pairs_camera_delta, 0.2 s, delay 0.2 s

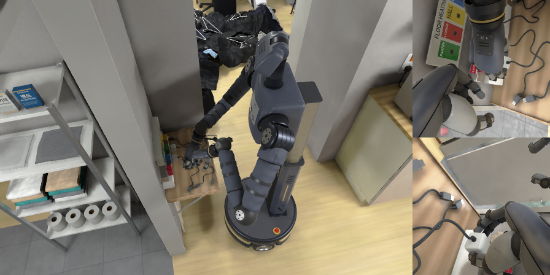R -103 147 1536, -49 56 67, 3 78 -63, 26, tips 15 25 124, 24 66 125, 7 66 125, -10 43 56, -22 42 51. L -30 149 1404, -15 83 54, 82 41 -40, 15, tips 15 -26 125, 15 -68 125, 6 -44 74, -10 -40 66, -21 -39 60. Base. Camera 1385, -6 -63 -78

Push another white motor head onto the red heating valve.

R: position x=-35 y=+19 z=+0 rotation rx=-0.8 ry=-5.9 rz=-7.0 grip=-15 thumb thumb_x=+2 thumb_y=+28 thumb_z=-9 index index_x=-2 index_y=-14 index_z=-4 middle middle_x=-1 middle_y=-14 middle_z=-6 ring ring_x=+0 ring_y=+0 ring_z=+0 little little_x=+0 little_y=+0 little_z=+0 | L: position x=+0 y=+0 z=+0 grip=+1 thumb thumb_x=+0 thumb_y=+0 thumb_z=+0 index index_x=+0 index_y=+0 index_z=+0 middle middle_x=+0 middle_y=+0 middle_z=+0 ring ring_x=+0 ring_y=+0 ring_z=+0 little little_x=+0 little_y=+0 little_z=+0 | base forward=+0 left=+0 turn_left=+0.0
